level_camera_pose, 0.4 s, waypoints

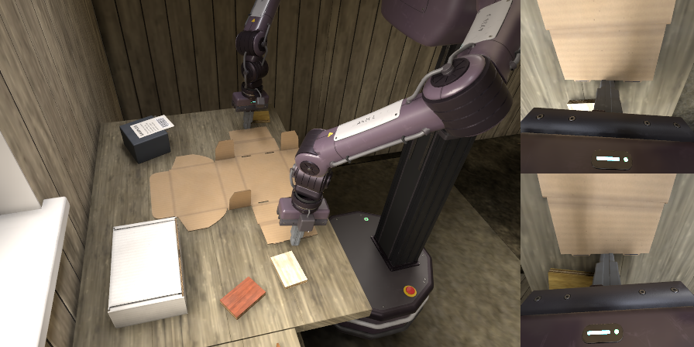R -36 752 1083, -12 99 -1, -92 -11 -38, 0. L 95 752 595, -12 99 -6, 98 12 12, 0. Base. Camera 1565, 1 67 74, 100 -1 0
R491688521488599499408489462000 L524688399488599494598512512000 B500500500

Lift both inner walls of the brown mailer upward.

R492687519481598495404480481000 L524687401480598495593520531001
